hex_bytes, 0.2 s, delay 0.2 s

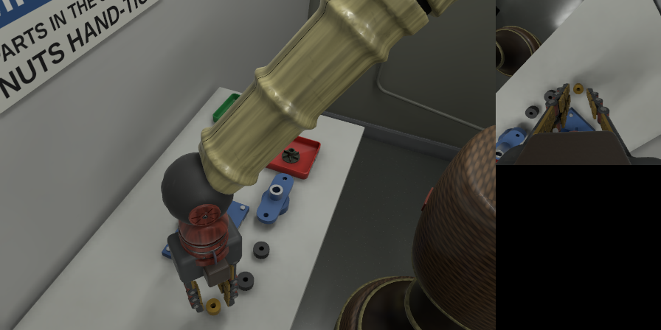R -58 616 276, -1 100 -1, -89 -1 -45, 37. Camera 670, 0 73 68, 100 0 0

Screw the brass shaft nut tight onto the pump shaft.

80380084B800800800B90
